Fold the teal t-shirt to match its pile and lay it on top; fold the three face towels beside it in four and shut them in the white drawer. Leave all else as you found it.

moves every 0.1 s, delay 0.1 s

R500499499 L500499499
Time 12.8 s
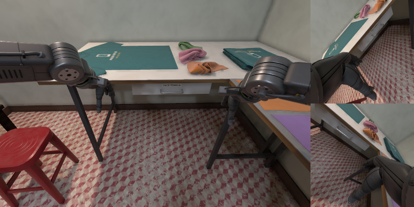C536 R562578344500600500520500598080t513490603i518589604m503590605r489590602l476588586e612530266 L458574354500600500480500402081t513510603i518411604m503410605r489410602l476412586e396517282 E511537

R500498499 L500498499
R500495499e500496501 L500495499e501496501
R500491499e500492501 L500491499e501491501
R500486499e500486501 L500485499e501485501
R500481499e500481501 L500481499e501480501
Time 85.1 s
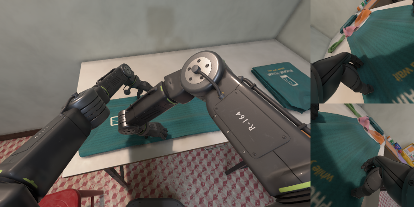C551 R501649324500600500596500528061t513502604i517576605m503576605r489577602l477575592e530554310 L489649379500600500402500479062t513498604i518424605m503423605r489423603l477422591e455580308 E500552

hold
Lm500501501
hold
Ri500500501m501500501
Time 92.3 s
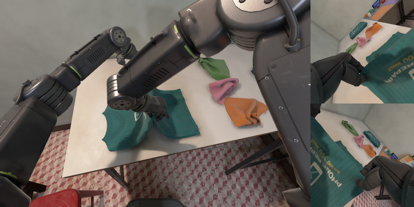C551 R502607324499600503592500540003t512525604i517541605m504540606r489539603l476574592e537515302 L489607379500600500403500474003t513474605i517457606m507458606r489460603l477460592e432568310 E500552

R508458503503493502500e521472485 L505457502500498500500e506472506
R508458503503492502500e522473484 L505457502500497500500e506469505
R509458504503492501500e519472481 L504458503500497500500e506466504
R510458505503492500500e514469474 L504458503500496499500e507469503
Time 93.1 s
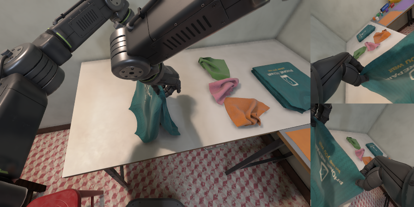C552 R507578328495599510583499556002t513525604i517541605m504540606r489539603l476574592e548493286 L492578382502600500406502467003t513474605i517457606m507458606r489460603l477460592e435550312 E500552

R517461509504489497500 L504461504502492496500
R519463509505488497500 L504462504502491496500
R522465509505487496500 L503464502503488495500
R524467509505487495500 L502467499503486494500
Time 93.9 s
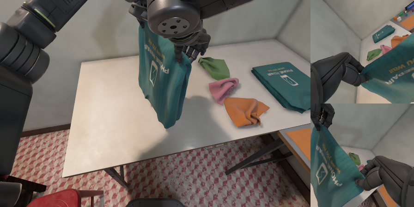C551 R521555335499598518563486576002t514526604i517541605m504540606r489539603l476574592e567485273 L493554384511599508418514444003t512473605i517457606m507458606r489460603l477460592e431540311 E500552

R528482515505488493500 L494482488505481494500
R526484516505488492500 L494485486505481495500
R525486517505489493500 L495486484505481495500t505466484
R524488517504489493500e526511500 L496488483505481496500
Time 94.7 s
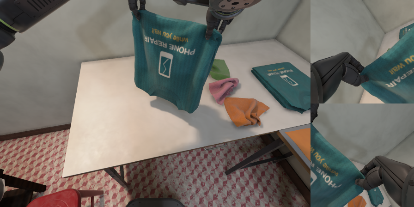C551 R539544348509595529536470588002t514526604i517542605m504540606r489538603l476574592e586490270 L490545376515595526452530417003t511473605i517457606m507458606r489460603l477460592e415535304 E500552

R508497507502496497500 L500496491
hold
hold
hold
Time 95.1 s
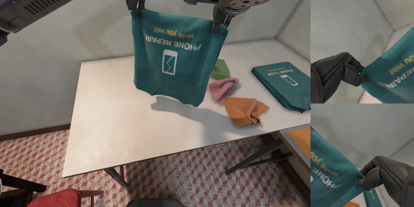C551 R542543351511594532529466589002t514526604i517542605m502540606r489538603l476574592e590493271 L490543373514594531463534414003t511473605i517457606m507458606r489459603l477460592e413533303 E500552

hold
hold
hold
hold
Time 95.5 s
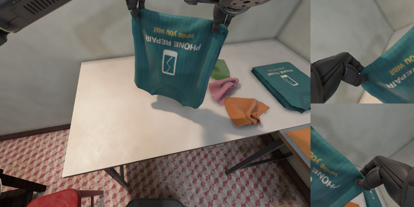C551 R542543351511594532529466589002t514526604i517542605m502540606r489538603l476574592e591493271 L490543373514594531463534414003t511473605i517457606m507458606r489459603l477460592e413533303 E500552

hold
hold
L499499498501499500500
hold
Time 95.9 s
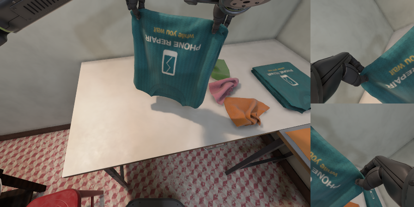C551 R542543351511594532529466589002t514526604i517542605m502540606r489538603l476574592e591493271 L490543373514594531463534414003t511473605i517457606m507458606r489459603l477460592e413533303 E500552

hold
L500499499500500500500
hold
hold
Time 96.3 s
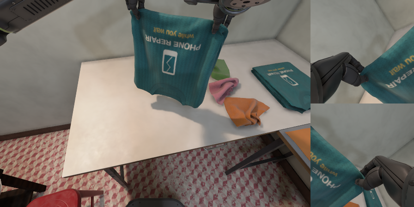C551 R542543351511594532529466589002t514526604i517542605m502540606r489538603l476574592e591493271 L490543373513594532463534414003t511473605i517457606m507458606r489459603l477460592e413533303 E500552

hold
hold
L500499498
hold
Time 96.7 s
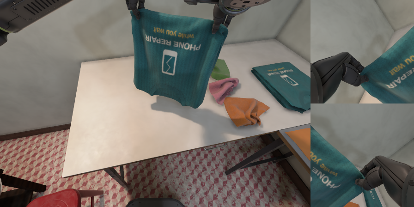C551 R542543351511594532529466589002t514526604i517542605m502540606r489538603l476574592e591493271 L490543373513594531463534414003t511473605i517457606m507458606r489459603l477460592e413533303 E500552

hold
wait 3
R506498499500498500500e511508502 L504499493499499499500
R514497499500495499500e522516501 L510498487499497498500
R525496500499492499500e535524497 L518497479498494497500
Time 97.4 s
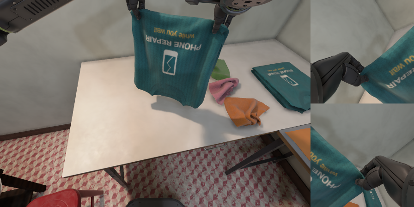C551 R543543351511594532528466590002t514526604i517542605m502540606r489538603l476574592e592494271 L491543372514594531464534413003t511473605i517457606m507458606r489459603l477460592e413533303 E500552

R533495501499489499500e542532494 L524495473497492496500
R537495501499488498500e544537492 L528495469497492495500e512481500
R537495501499487498500t502532485e540539490 L529495468497491494500e513472497
R535495501499488497500e534535488 L528495468497491494500e515465494
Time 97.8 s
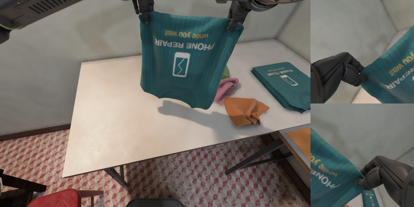C551 R553542352508594532516467593002t515526604i517542605m502540606r489538602l476574592e604504269 L498542364516594530473533409003t511473605i517457606m507458606r489459603l477460592e416530303 E500552

R533495502499488497500e529533488 L527495468497491494500e518463492
R531494502499488497500e524531489 L528495468498492494500e521462490
R530495502499488498500 L528495469498492494500e524462489
R529495502499488498500 L529495469498492494500e527461487
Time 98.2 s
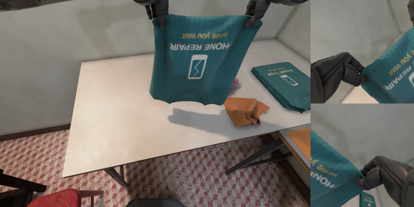C551 R565540353507595532501468595002t515527604i517542605m502540606r489538602l476574592e615515265 L508541353520594529485532406003t511473605i517457606m507458606r489459603l477460592e421518301 E500552

R528495501499488498500 L529495470498492494500e530461484
R526495501499488497500 L530496470498492494500e533462482
R525495501500489497500 L530496470498492494500e536463479
R524495501500489497500 L530495471499492494500e537467479
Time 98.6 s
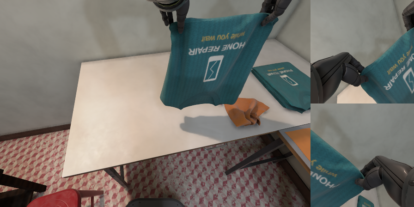C551 R574539354504595531487470594002t515527604i517542605m502540606r489538602l476574592e620522261 L519540344523593529496530405003t511473605i517457606m507458606r489459603l477460592e431505296 E500552

R523495501500489497500i498481491 L530495472499492495500e539471478
R522495501499489497500 L531495472499492495500e540476478
R521495500500489497500 L531496472499492494500e539481480
R520495500500489497500t501533485i497481490 L531496473499492494500e540482478
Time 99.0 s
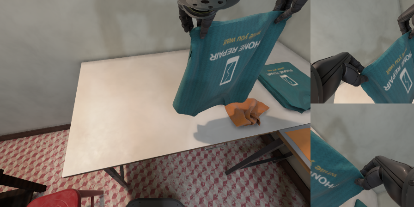C551 R582538355503595531474471592002t516526605i518542605m502540606r489538602l476574592e623526258 L530538335526592530507529405003t511473605i517457606m507458606r489459603l477460592e443494288 E500552

R519494500500489498500 L532496473500492494500e540485478
R519494499500489498500 L532495474500492494500e540490481
R518495499500489497500 L533496474500492494500e539496485
R518496499500489497500t501532484 L533496474500493494500e538500487
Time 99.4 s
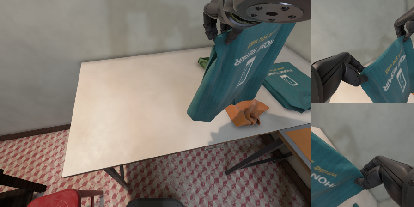C551 R589537355502595531461472588001t516527605i518543606m502540606r489538602l476574592e624528257 L541537326529590532518528406003t511473605i517457606m507458606r489459603l477460592e457489281 E500552

R516496499500489497500 L533496475500493494500e538502487
R513496498500491498500 L528497479501494495500
R510496498500493498500 L522497483501495496500
L512498489
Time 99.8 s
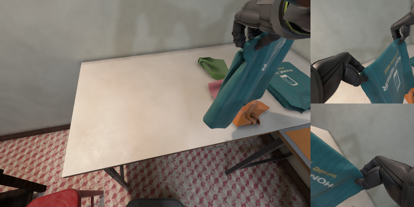C551 R595536355501595531450473583001t516527605i518543606m502540606r489538602l476574592e624529257 L552536319532588535528527408003t511473605i517457606m507458606r489459603l477460592e469488276 E500552

hold
Li498520490
L498499499500500499500
hold
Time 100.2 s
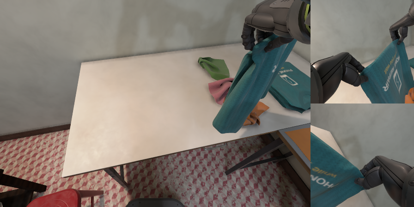C551 R596535355501595531448474581001t516527605i518543606m502540606r489538602l476574592e624530258 L555536317532588536530527408003t511473605i518457606m507458606r489459603l477460592e472489275 E500552

hold
hold
hold
L497498498
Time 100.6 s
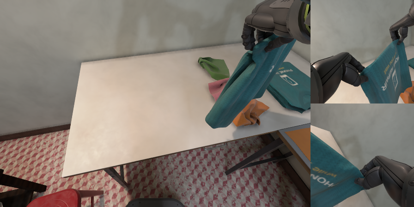C551 R596535355501595531448474581001t516527605i518543606m502540606r489538602l476574592e624530258 L555536317533587536530526408003t511473605i518457606m507458606r489459603l477460592e472489275 E500552

hold
R498498498
hold
R498499498
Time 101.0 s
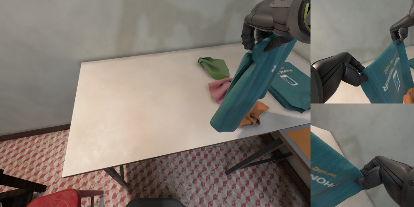C551 R596535355501595531448474581001t516527605i518543606m502540606r489538602l476574592e624530258 L554536317533587536530526408003t511473605i518457606m507458606r489459603l477460592e472489275 E500552

hold
hold
hold
B501499499
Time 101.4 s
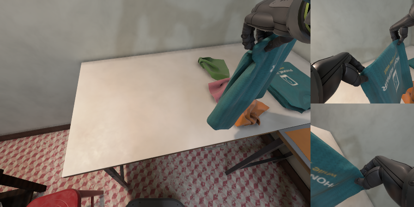C551 R596535355501595531448474581001t516527605i518543606m502540606r489538602l476574592e624530258 L554536317533587536530526408003t511473605i518457606m507458606r489459603l477460592e472489275 E500552

B505497496
B512492491
B519486485
B526481478
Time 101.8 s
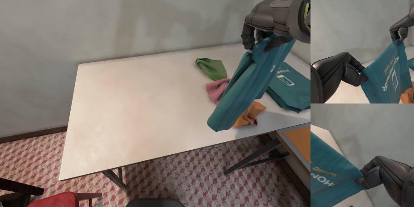C551 R596535355501595531448474581001t516527605i518543606m502540606r489538602l476574592e624530259 L555535317533587536530527408003t511473605i518457606m507458606r489459603l477460592e472489275 E500552

L502501502 B533477473
B539472468
B543468464
B547465461
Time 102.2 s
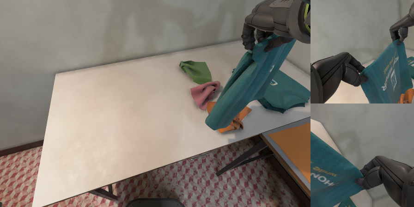C551 R596535355501595531448474581001t516527605i518543606m502540606r489538602l476574592e622530257 L555536317533587536530526408003t511473605i518457606m507458606r489459603l477460592e471489272 E500552

B550463458
B553461455
B554459454
B555459454
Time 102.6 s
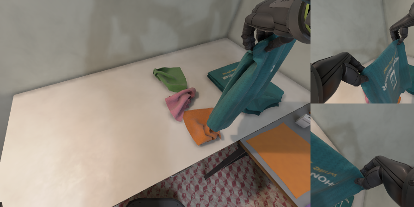C551 R596535355501595531448474581001t516527605i518543606m502540606r489538602l476574592e621530257 L555536317533587536530526408003t511473605i518457606m507458606r489459603l477460592e470489271 E500552

B555459455
B553460455
B550462457
B547465460
